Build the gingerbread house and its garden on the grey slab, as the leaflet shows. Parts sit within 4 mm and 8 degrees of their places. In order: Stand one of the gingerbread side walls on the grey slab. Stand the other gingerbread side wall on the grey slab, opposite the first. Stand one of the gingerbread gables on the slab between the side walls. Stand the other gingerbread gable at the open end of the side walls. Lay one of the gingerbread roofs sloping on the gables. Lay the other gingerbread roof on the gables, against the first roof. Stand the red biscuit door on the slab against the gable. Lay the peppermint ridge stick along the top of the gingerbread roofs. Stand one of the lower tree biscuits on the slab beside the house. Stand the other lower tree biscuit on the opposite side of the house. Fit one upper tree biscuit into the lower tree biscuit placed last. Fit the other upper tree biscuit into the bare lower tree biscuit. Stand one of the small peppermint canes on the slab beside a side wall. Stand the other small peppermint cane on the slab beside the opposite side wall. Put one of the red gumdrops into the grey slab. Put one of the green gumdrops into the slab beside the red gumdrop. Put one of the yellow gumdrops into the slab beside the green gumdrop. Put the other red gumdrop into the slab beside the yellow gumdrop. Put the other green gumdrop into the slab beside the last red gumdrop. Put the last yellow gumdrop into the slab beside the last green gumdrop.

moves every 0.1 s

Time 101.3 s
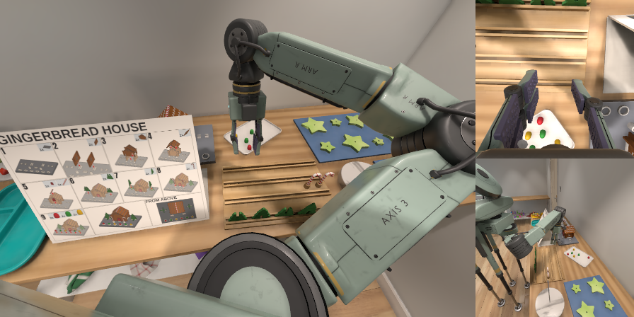C550 R508587335503598478401500488046e579544292 E513550

R536509458495500499500
R534509458494500500500e520501451
R533510458494501500500e516499448
R531510458495501499500e513504450
R529512460495500499500e508498448
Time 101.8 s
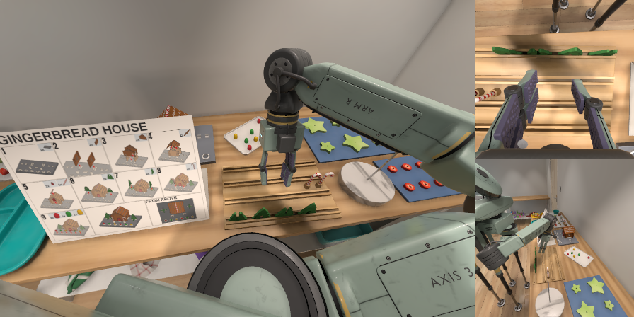C550 R527592312503595470401499489046e590548266 E513550

R525512464495500499500e504497453
R517511473e503503467
R510510484498500500500
R505506494
hold
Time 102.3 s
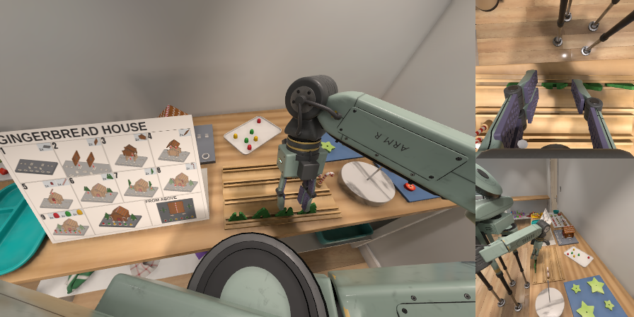C550 R536598298503594465401499489046e592549250 E513550

hold
R499505500
R499510500
R500515500500500499500
R500517499
